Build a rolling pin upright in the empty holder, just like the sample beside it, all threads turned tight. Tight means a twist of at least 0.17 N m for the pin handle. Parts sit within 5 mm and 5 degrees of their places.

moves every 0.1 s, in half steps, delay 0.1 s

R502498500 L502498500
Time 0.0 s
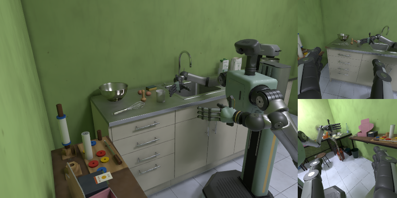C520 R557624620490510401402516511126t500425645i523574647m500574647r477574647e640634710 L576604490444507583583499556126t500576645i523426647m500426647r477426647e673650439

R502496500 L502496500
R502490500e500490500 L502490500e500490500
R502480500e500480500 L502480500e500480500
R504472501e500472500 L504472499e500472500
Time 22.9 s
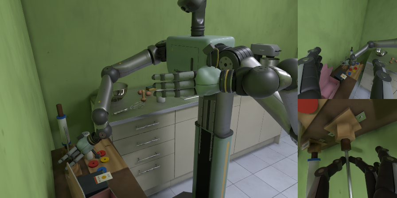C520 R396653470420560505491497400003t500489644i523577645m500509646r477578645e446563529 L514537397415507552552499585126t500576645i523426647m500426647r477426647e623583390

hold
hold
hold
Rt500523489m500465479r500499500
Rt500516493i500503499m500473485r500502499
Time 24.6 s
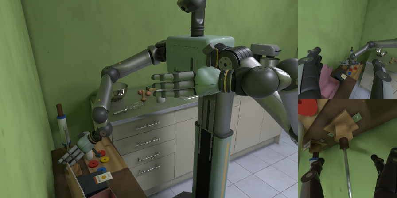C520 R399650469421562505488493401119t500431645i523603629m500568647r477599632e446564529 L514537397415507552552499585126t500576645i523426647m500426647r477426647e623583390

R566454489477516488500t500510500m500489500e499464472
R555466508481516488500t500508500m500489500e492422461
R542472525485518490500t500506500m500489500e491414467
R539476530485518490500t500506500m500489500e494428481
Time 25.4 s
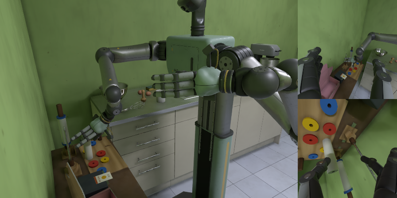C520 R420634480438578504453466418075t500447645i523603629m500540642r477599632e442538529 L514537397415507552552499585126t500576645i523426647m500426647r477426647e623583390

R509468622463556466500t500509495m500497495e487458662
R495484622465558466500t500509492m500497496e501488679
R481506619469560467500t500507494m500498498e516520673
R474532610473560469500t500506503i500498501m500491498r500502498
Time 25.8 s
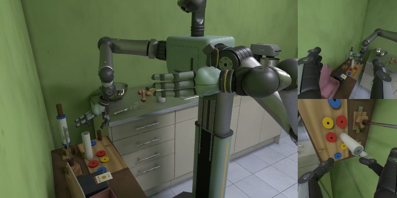C520 R421629506460591503418465456060t500458640i523603629m500536637r477599632e439527563 L514537397415507552552499585126t500576645i523426647m500426647r477426647e623583390

R466558597479562470500t500499500i500500499m500501500r500503497
R459578580483560470500t500502496i500501499m500501500
R455590562487554472500t500505497i500499501m500496499r500502498
R454598551489552475500t500500497i500501500m500502500r500504496
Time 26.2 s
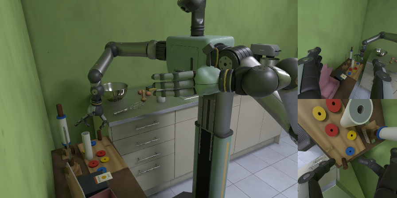C520 R414644525483599502401483502055t500462638i523602629m500535636r477599633e444536586 L514537397415507552552499585126t500576645i523426647m500426647r477426647e623583390

R460596540492544479500t500499497r500504496
R466590533496534483500r500504496e497566474
R476572522497524488500t500499498e499562474
R486550515499516494500
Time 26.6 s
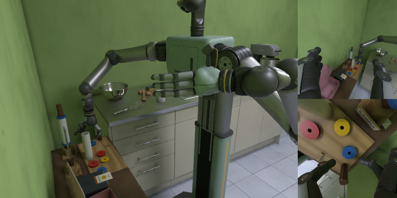C520 R406665533499600500405499533055t500463635i523603629m500536636r477598633e443548583 L514537397415507552552499585126t500576645i523426647m500426647r477426647e623583390

R493526505500508498500
hold
Rr500504496
hold
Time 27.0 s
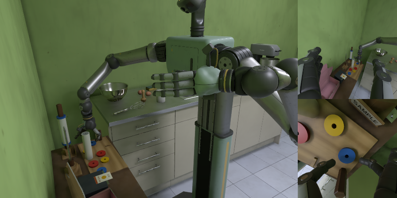C520 R404670534502600500407502538056t500462635i523603629m500536636r477598633e443554580 L514537397415507552552499585126t500576645i523426647m500426647r477426647e623584390

hold
hold
hold
R502498498r500504496
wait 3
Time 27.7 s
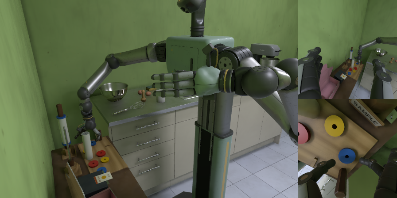C520 R404670534501600500407501538056t500462635i523603629m500536636r477597634e443554580 L514537397415507552552499585126t500576645i523426647m500426647r477426647e623584390

Rr500504497
R500500502
R502502502
R502506502r500504496
R502508502
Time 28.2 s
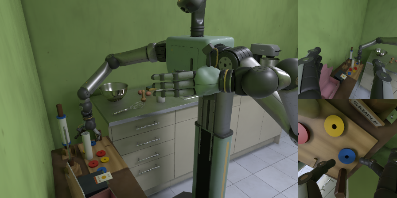C520 R404670534501600500407501538056t500462635i523603629m500536636r477599632e443554580 L514537397415507552552499585126t500576645i523426647m500426647r477426647e623584390

R502510502r500504497
R504510502
R504510502
R502508500r500501499
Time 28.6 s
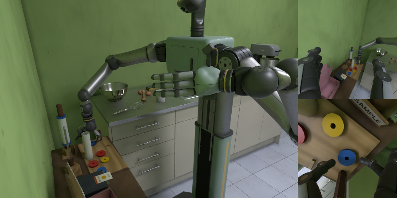C520 R404673534502600500407501538056t500462635i523603629m500536636r477602630e443555579 L514537397415507552552499585126t500576645i523426647m500426647r477426647e623584390

R500508500
R500508500
R502508502
R502506502
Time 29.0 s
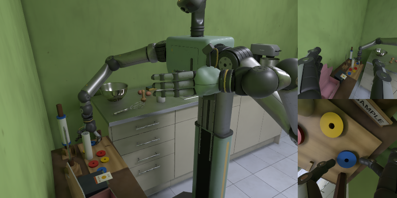C520 R404675534502600500407501538056t500462635i523603629m500536636r477602629e443557578 L514537397415507552552499585126t500576645i523426647m500426647r477426647e623584390

R502506502
R502506500
R502498502
R502498502
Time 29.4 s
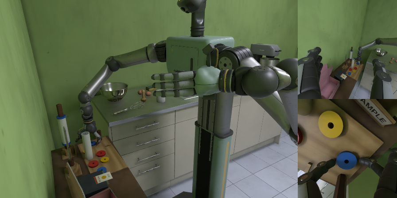C520 R404676534501600500407501538056t500462635i523603629m500536636r477602629e443557577 L514537397415507552552499585126t500576645i523426647m500426647r477426647e623584390

hold
hold
R502498500
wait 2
R502502500t500504495m500496495
R502506500t500507494m500493494
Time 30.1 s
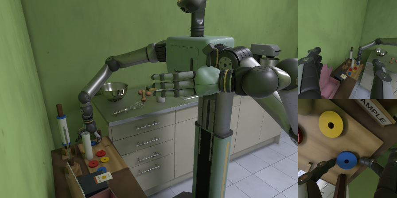C520 R404676534501600500407501538057t500462635i523603629m500536636r477602629e443557578 L514537397415507552552499585126t500576645i523426647m500426647r477426647e623584390

R502508502t500510495m500490495
R502506502t500500501m500498500r500499501
R502504502t500501502i500497503m500497501r500495504
R502504502i500494505m500495500r500494505
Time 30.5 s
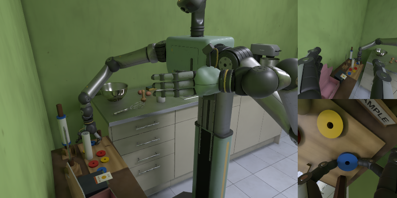C520 R404677534501600500407501538045t500468630i523603629m500531631r477602629e444558577 L514537397415507552552499585126t500576645i523426647m500426647r477426647e623584390

R502504502t500503500i500494505m500493497r500494505
Rt500505497i500494505r500494505
Ri500494505r500494505
Ri500494505r500493505
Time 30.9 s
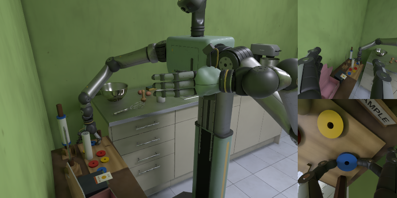C520 R405677534502600500407502538044t500467630i523597634m500529631r477596635e444558577 L514537397415507552552499585126t500576645i523426647m500426647r477426647e623584390

Rt500505498i500494504r500494504
R500488502i500496503
R498470502i500497502r500496502
R498440502500496500500i500496502r500496502
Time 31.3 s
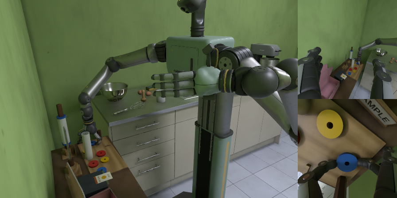C520 R404677534501600500407501538044t500468629i523591639m500529630r477589640e444558577 L514537397415507552552499585126t500576645i523426647m500426647r477426647e623584390

R502410500500488500500i500498501r500496502
R512388497498472500500i500498501r500495502e502438536
R527378493500454500500i500496502r500495502e506432537
R536380486500442500500e503442526
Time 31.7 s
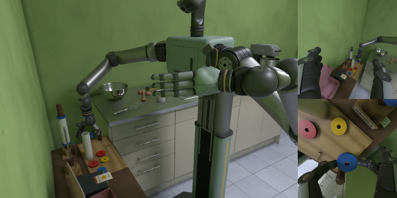C520 R405659534501600499404501527044t500468629i523587641m500529630r477584642e444548584 L514537397415507552552499585126t500576645i523426647m500426647r477426647e623584390

R541382476500432500500i500496502r500496502e504446519
R540388462502424500500i500496502e498444500
R536396449502422500500e491424471
R527406436502422498500e487422454
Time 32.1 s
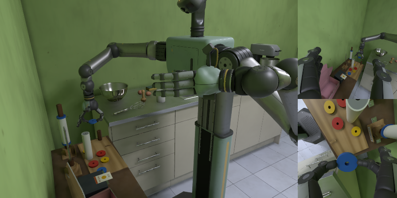C520 R412634529500600500402500478044t500468629i523583643m500529630r477579645e445536589 L514537397415507552552499585126t500576645i523426647m500426647r477426647e623584389

R516412425500422498500i500497501e487422434
R507422414500420500500e487432418
R496426407500422500500e489442410
R486436400502424500500e491454396
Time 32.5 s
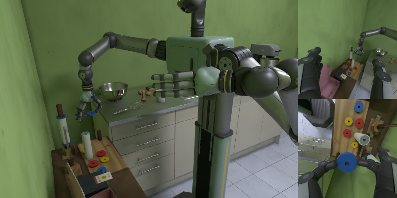C520 R416614512500600500432500427044t500468629i523579645m500529630r477578645e443519577 L514537397415507552552499585126t500576645i523426647m500426647r477426647e623584390

R475444393502424500500e496460383
R463460390500432500500e502472371
R449478390500440500500
R438502405500454502500
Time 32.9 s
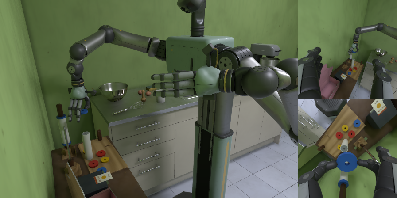C520 R411603489500600501480501402044t500468629i523578645m500529630r477578645e442510553 L514537397415507552552499585126t500576645i523426647m500426647r477426647e623584390

R431524426500474502500
R440534455500488502500
R460532478
R480522496498500502500
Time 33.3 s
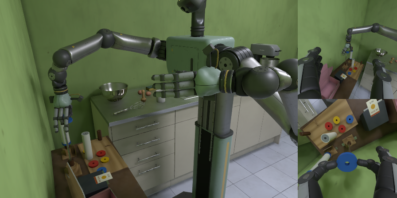C520 R398607471500600502504502400044t500468629i523578645m500529630r477578645e445516526 L514537397415507552552499585126t500576645i523426647m500426647r477426647e623584390

hold
R499500506
hold
hold
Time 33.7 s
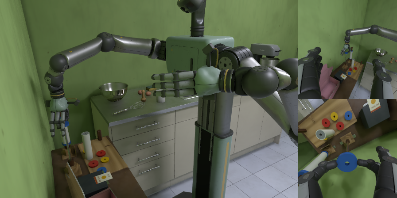C520 R395609470500600501504501400044t500468629i523578645m500529630r477578645e446519523 L514537397415507552552499585126t500576645i523426647m500426647r477426647e623584390

R502500502498500500500
R500502502496500496500
R500504504494500495500
R502506504
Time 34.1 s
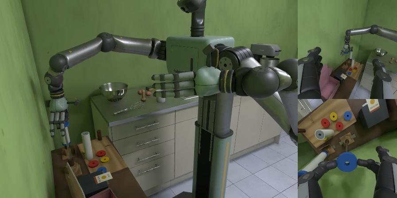C520 R395610470501600500504500400044t500468629i523578645m500529630r477578645e446520523 L514537397415507552552499585126t500576645i523426647m500426647r477426647e623584390

R504508504
R502508504
R502508504
R502510502
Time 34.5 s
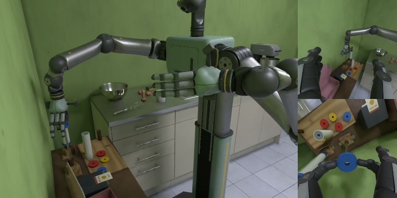C520 R395612470502600498504498400044t500468629i523578645m500529630r477578645e445521524 L514537397415507552552499585126t500576645i523426647m500426647r477426647e623584390

R502508502
R502508504
R502508504
R504508504
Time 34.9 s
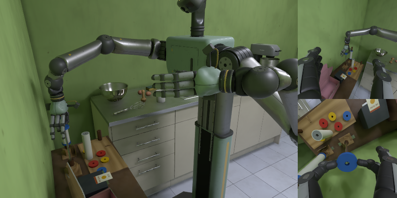C520 R395614470502600499504498400044t500468629i523578645m500529630r477578645e445522524 L514537397415507552552499585126t500576645i523426647m500426647r477426647e623584390

R504508504
R502510504
R502510504
R502508504
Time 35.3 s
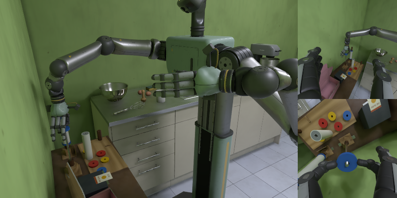C520 R395616470502600499504498400044t500468629i523578645m500529630r477578645e445523524 L514537397415507552552499585126t500576645i523426647m500426647r477426647e623584390

R502504504
R502502502500500500500
hold
hold
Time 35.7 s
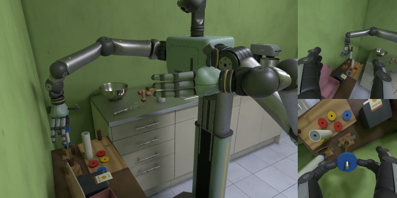C520 R395618470502600499504499400044t500468629i523578645m500529630r477578645e445524523 L514537397415507552552499585126t500576645i523426647m500426647r477426647e623584390

hold
hold
R501498506
R503498508
hold
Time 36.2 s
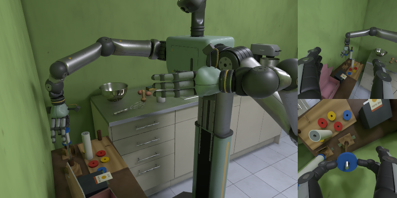C520 R395618470502600499504499400044t500468629i523578645m500529630r477578645e445524523 L514537397415507552552499585126t500576645i523426647m500426647r477426647e623584390

hold
hold
R502502504499500506500
R502504504501500514500
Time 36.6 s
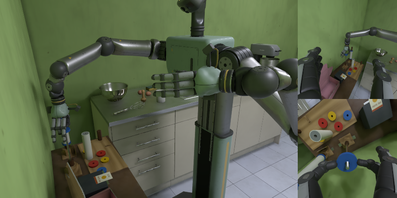C520 R395618470501600499504499400044t500468629i523578645m500529630r477578645e444524524 L514537397415507552552499585126t500576645i523426647m500426647r477426647e623584390

R502508504500500522500
R504512504499500530500
R504516504498500538500
R504518502498500542500
